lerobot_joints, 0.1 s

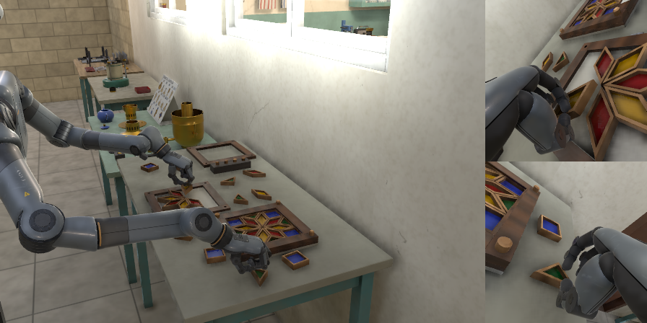R joints 13 46 -15 77 24 -38 33, 646 -494 852, 20 -5 -98, 94 -26 21, 4, tips 17 32 107, 25 61 109, 6 44 75, -13 40 67. L joints 27 35 -43 95 33 -47 15, 622 88 862, 11 -7 -99, -82 56 -13, 0, tips 17 -38 108, 25 -54 109, 6 -45 64, -14 -43 56. Torso joints 710. Base. Camera 242 -1384 1547, 36 86 -37, 92 -39 -2
{"right_j1.pos": 13.0, "right_j2.pos": 46.2, "right_j3.pos": -15.4, "right_j4.pos": 76.8, "right_j5.pos": 23.7, "right_j6.pos": -37.6, "right_j7.pos": 33.3, "right_grip.pos": 4, "right_thumb_x.pos": 16.7, "right_thumb_y.pos": 31.8, "right_thumb_z.pos": 107.2, "right_index_x.pos": 25.2, "right_index_y.pos": 60.7, "right_index_z.pos": 109.2, "right_middle_x.pos": 5.6, "right_middle_y.pos": 44.0, "right_middle_z.pos": 74.9, "right_ring_x.pos": -13.1, "right_ring_y.pos": 40.0, "right_ring_z.pos": 66.5, "left_j1.pos": 26.9, "left_j2.pos": 35.0, "left_j3.pos": -43.0, "left_j4.pos": 95.3, "left_j5.pos": 32.9, "left_j6.pos": -47.3, "left_j7.pos": 15.3, "left_grip.pos": 0, "left_thumb_x.pos": 16.8, "left_thumb_y.pos": -37.8, "left_thumb_z.pos": 107.5, "left_index_x.pos": 24.5, "left_index_y.pos": -53.6, "left_index_z.pos": 108.8, "left_middle_x.pos": 5.6, "left_middle_y.pos": -44.7, "left_middle_z.pos": 63.8, "left_ring_x.pos": -13.6, "left_ring_y.pos": -43.0, "left_ring_z.pos": 56.0, "t1.pos": 710.2, "forward.pos": 0.0, "left.pos": 0.0, "turn_left.pos": 0.0}

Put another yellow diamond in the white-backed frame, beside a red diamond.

{"right_j1.pos": 12.9, "right_j2.pos": 46.2, "right_j3.pos": -15.4, "right_j4.pos": 76.9, "right_j5.pos": 23.7, "right_j6.pos": -37.6, "right_j7.pos": 33.3, "right_grip.pos": 4, "right_thumb_x.pos": 16.8, "right_thumb_y.pos": 32.6, "right_thumb_z.pos": 107.2, "right_index_x.pos": 24.9, "right_index_y.pos": 60.4, "right_index_z.pos": 108.7, "right_middle_x.pos": 5.6, "right_middle_y.pos": 44.0, "right_middle_z.pos": 75.0, "right_ring_x.pos": -13.3, "right_ring_y.pos": 40.7, "right_ring_z.pos": 65.8, "left_j1.pos": 26.6, "left_j2.pos": 34.5, "left_j3.pos": -43.2, "left_j4.pos": 94.5, "left_j5.pos": 32.5, "left_j6.pos": -46.7, "left_j7.pos": 15.3, "left_grip.pos": 0, "left_thumb_x.pos": 18.3, "left_thumb_y.pos": -43.3, "left_thumb_z.pos": 104.1, "left_index_x.pos": 23.6, "left_index_y.pos": -47.9, "left_index_z.pos": 105.5, "left_middle_x.pos": 5.6, "left_middle_y.pos": -44.3, "left_middle_z.pos": 63.9, "left_ring_x.pos": -13.4, "left_ring_y.pos": -42.6, "left_ring_z.pos": 56.4, "t1.pos": 710.2, "forward.pos": 0.0, "left.pos": 0.0, "turn_left.pos": 0.0}
